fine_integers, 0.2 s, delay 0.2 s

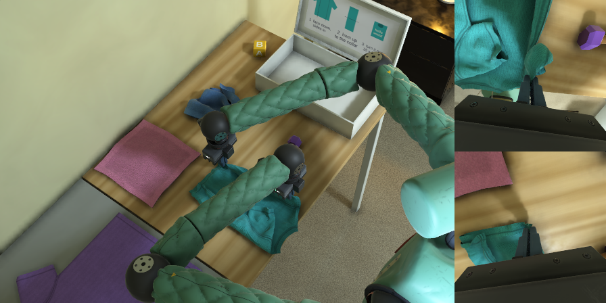R 799 -99 35, 1 -10 -100, 3 -99 10, 3. L 553 -127 56, 1 -10 -100, 3 -99 10, 4. Base. Camera 0 697 1670, 40 -42 -81, -75 -66 -4
79909,-9895,3470,30426,491,84,273,55303,-12743,5635,30424,520,106,392,0,0,0

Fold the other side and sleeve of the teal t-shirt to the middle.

79822,-8139,4435,29020,486,90,153,55190,-8900,7310,28995,497,121,91,4,-3,-2
